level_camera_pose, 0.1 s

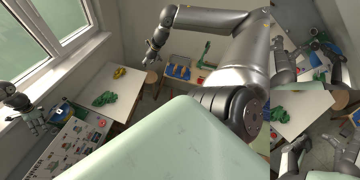R 98 446 522, -13 97 22, 85 0 53, 37, tips 0 -28 145, 23 102 129, 0 26 146, -23 102 129. L -627 620 161, -20 96 -17, -53 4 85, 30, tips 0 24 145, 23 -89 139, 0 -23 146, -23 -87 140. Base. Camera 837, 0 84 55, 100 0 0
R525611380487597522585500553037t500500500i500500500m500500500r500500500 L343655290480596483447504585030t500500500i500500500m500500500r500500500 B500500500

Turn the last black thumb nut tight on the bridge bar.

Rr500499500 L343655290487596477420504560031t500501500i500489492m500500501r500488492
